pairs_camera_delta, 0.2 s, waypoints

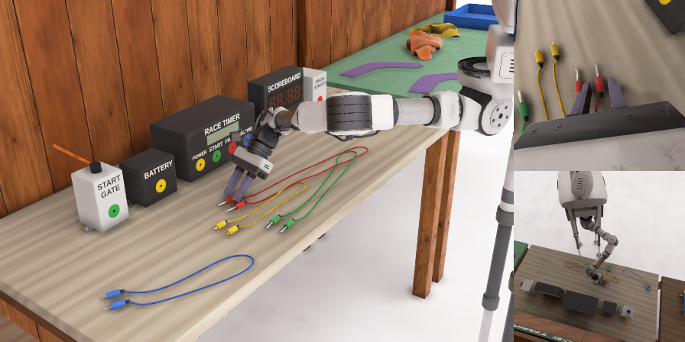R -64 62 1583, -50 86 -5, -63 -33 70, 30. Base. Camera 781, -4 -89 -45

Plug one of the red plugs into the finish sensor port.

position x=-1 y=+6 z=+3 rotation rx=+0.1 ry=+0.0 rz=+0.1 | base forward=+0 left=+0 turn_left=+0.0
